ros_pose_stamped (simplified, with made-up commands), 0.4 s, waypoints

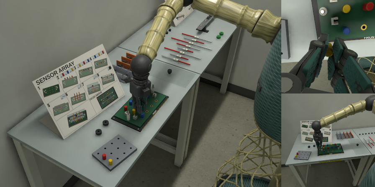R 695 31 123, 1 2 -100, -70 -71 -2, 11. Camera 549 1049 1058, 11 -76 -64, -99 -15 1
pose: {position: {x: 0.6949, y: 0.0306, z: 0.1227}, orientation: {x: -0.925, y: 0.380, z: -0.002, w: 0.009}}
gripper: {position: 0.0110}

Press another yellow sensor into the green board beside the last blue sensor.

pose: {position: {x: 0.6719, y: -0.0527, z: 0.0993}, orientation: {x: -0.913, y: 0.409, z: 0.001, w: 0.004}}
gripper: {position: 0.0001}
